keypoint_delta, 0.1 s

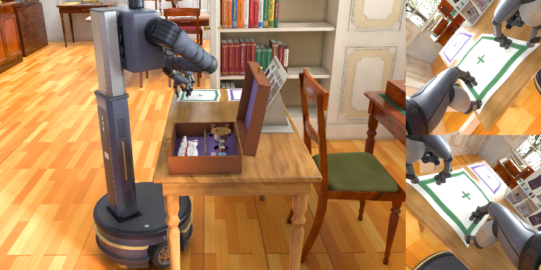R -126 711 2283, -1 100 0, 97 1 23, 36, tips 15 21 125, 24 72 126, 7 72 125, -10 40 66, -21 39 60. L -117 713 2456, 0 100 0, -94 -1 34, 36, tips 15 -21 124, 23 -72 125, 7 -73 125, -10 -41 66, -21 -39 60. Base. Camera 742, -1 39 92, 100 2 0

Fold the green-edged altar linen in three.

R500503501495499498504499500t500500500r500500500l500500500 L499503500505500499497500502t500501500m500500500r500500500l500500500 B500500500
